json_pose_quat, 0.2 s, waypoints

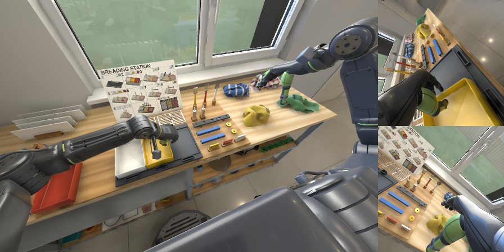R 373 -465 1093, 0 0 -100, 100 0 0, 96, tips 15 -12 123, 21 106 124, 4 106 125, -13 107 122, -28 104 102. L 454 -58 854, 24 12 -96, -13 99 9, 11, tips 15 -28 124, 15 -65 125, 7 -42 70, -10 -41 63, -21 -40 57. Base. Camera 96 -30 1369, 62 -23 -75, -35 -94 0
{"right": {"position": [0.373, -0.465, 1.093], "rotation": [0.001, -0.707, -0.707, 0.000], "gripper": 0.096, "thumb": [0.015, -0.012, 0.123], "index": [0.021, 0.106, 0.124], "middle": [0.004, 0.106, 0.125], "ring": [-0.013, 0.107, 0.122], "little": [-0.028, 0.104, 0.102]}, "left": {"position": [0.454, -0.058, 0.854], "rotation": [0.127, -0.057, 0.989, 0.053], "gripper": 0.011, "thumb": [0.015, -0.028, 0.124], "index": [0.015, -0.065, 0.125], "middle": [0.007, -0.042, 0.070], "ring": [-0.010, -0.041, 0.063], "little": [-0.021, -0.040, 0.057]}, "base": [0.000, 0.000, 0.000]}

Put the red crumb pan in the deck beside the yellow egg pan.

{"left": {"rotation": [0.127, -0.056, 0.989, 0.060], "gripper": 0.010, "thumb": [0.015, -0.029, 0.124], "index": [0.014, -0.065, 0.125], "middle": [0.006, -0.043, 0.074], "ring": [-0.010, -0.041, 0.065], "little": [-0.021, -0.040, 0.059]}}
